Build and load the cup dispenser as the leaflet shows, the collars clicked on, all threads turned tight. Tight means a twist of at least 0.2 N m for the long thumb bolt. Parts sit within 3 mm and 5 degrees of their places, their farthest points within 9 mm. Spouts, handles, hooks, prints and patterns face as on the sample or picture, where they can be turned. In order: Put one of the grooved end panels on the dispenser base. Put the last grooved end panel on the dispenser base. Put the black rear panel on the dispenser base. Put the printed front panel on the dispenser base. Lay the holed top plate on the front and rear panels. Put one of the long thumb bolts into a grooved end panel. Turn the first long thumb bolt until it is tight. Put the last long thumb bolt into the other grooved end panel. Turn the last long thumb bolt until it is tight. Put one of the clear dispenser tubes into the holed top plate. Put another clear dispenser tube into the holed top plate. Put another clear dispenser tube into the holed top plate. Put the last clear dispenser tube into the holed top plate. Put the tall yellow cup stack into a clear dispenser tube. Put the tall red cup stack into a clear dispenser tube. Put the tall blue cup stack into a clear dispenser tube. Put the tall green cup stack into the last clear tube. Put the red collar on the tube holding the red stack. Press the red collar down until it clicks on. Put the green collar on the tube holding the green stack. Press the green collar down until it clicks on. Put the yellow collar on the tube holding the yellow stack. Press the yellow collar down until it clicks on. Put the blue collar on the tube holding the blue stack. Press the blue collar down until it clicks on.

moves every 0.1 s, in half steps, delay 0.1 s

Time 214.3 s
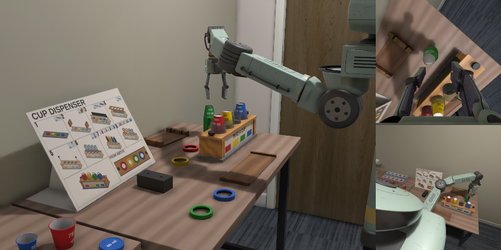C515 R523582668501600499598499519057e537534580

R472510513
R488504507501498502500
hold
R500502500
hold
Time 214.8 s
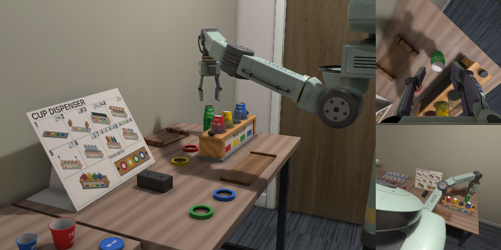C515 R520583669500600500598500521057e538536582

R500502500
R499512498
R499528498
R499542498498500501500
R500546500
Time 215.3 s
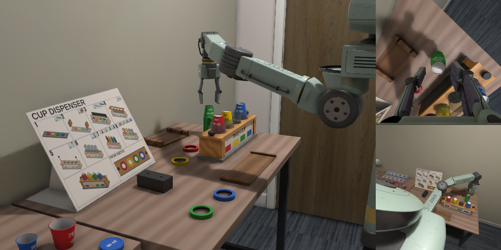C515 R519588669500600500598500521057e537538581

R500538500
R500526500500500500481
R498512501
R500504500
hold
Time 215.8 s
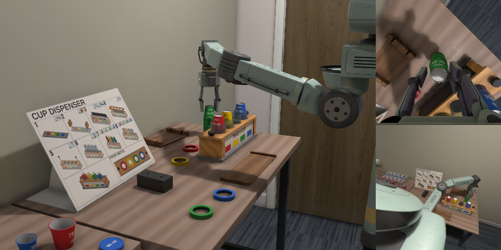C515 R519595669500600500598501521042e536540581

hold
hold
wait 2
R500486500
R500466500
R500434500
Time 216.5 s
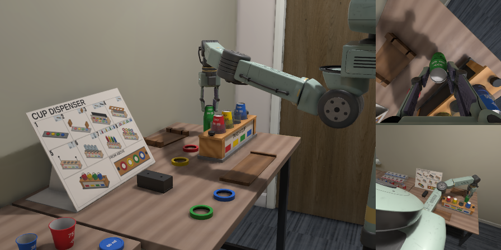C515 R519593669500600499598500521039e537539581

R502408499500502500500
R508390491500510500500
R519388479498520501500
R540404456495538504500
R559424435492554503500
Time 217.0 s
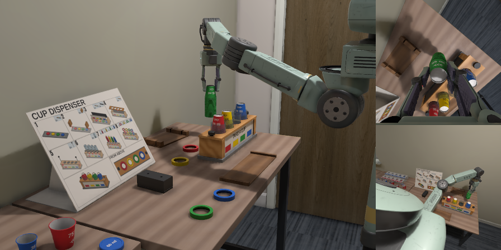C515 R522567666499600499599501511039e541526579

R571452418490562503500
R575474413488562501500
R569486422489554498500
R559492435490544497500
R536506458493528498500
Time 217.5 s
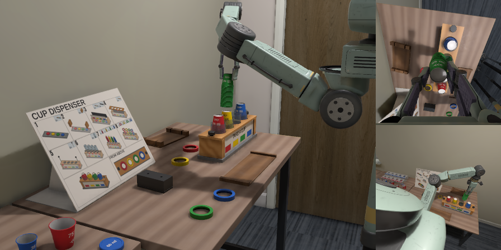C515 R540557645494600493591502459039e535518562

R517518480496516498500
R507524492
R502518499
R500510500
hold
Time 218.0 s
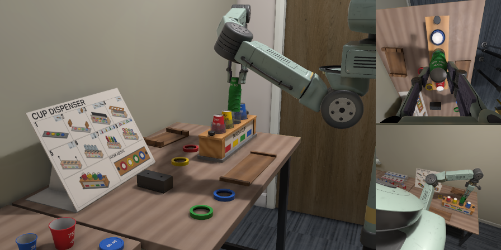C515 R544561641494599491586501450039e533520560

hold
hold
R500506500
R499512498498500501500
R499514498
R500510500
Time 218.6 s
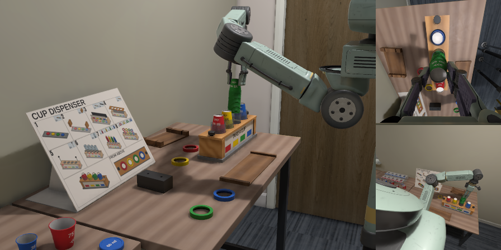C515 R544562641494599491587501450039e533521560

R502506503
R504502505
R502502503502500499500
R499504498503500498500
R497506492505500496500
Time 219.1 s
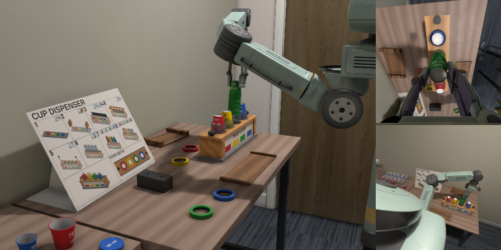C515 R544564642494599491587500450039e532521560

R495506489509500496500
R495506489509500496500
R494504492506500495500
hold
R499502498
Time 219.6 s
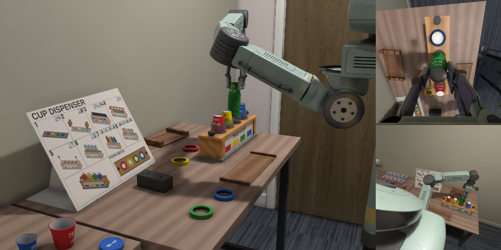C515 R543565639498600497587500450039e530523554

hold
hold
R499510498503500498500
R498524497506500498500
R496546495
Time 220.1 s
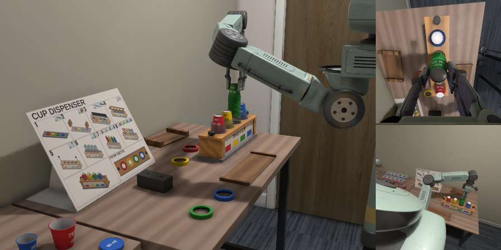C515 R543568639499600499587501450039e528525552

R499564498
R500578500
R500578500
R499560498
R500538500
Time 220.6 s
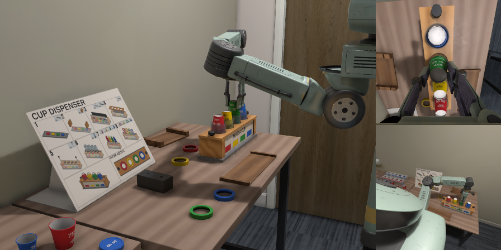C515 R543586639499600500587501450039e525533551

R502520499
R500514500
hold
hold
R501502502500500500509
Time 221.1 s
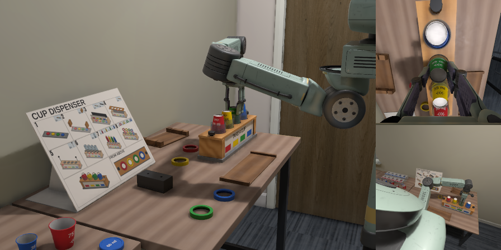C515 R543589639499600500587501450039e524534551

hold
R500502500
hold
hold
hold
R500486500
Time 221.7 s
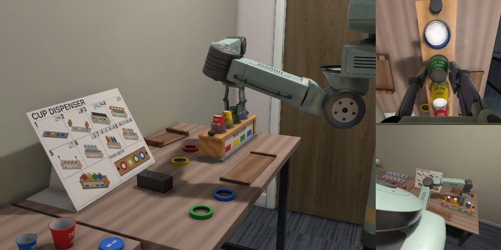C515 R543589639499600500587501450048e524534551

R500468500500500500529
R497440500
R489424495
R454444482
R415478466
